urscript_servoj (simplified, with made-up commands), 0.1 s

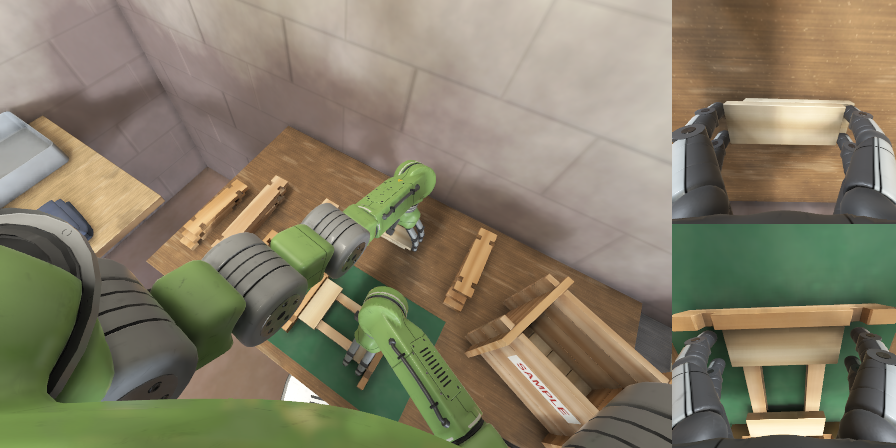R joints -44 -51 59 80 33 -106 -80, 247 -40 26, -1 0 -100, -92 39 0, 126, tips 18 -81 142, 18 81 143, -18 81 143, -18 -81 143. L joints -28 46 -1 29 26 -89 -56, 568 -63 23, 0 0 -100, 35 94 0, 126, tips 18 73 146, 18 -72 146, -18 -73 146, -18 74 146. Torso joints 814. Base. Head 13 60. Camera 98 14 841, 48 11 -87, 22 -97 0
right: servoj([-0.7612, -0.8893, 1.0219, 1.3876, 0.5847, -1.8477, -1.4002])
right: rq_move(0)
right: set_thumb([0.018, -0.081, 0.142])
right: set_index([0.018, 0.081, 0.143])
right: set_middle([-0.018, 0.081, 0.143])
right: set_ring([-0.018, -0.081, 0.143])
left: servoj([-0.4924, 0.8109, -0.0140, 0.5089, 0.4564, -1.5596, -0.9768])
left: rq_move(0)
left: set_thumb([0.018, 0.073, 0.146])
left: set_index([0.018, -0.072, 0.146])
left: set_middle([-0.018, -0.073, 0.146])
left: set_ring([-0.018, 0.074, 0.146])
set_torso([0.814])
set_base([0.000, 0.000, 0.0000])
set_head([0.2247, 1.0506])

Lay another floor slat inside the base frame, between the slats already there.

right: set_thumb([0.018, -0.082, 0.143])
right: set_index([0.018, 0.082, 0.142])
right: set_middle([-0.018, 0.082, 0.142])
right: set_ring([-0.018, -0.082, 0.143])
left: servoj([-0.4926, 0.7769, 0.0210, 0.5426, 0.4741, -1.6041, -0.9589])
left: rq_move(27)
left: set_thumb([0.018, 0.066, 0.149])
left: set_index([0.018, -0.056, 0.150])
left: set_middle([-0.018, -0.057, 0.150])
left: set_ring([-0.018, 0.058, 0.150])
set_base([0.000, 0.000, 0.0001])
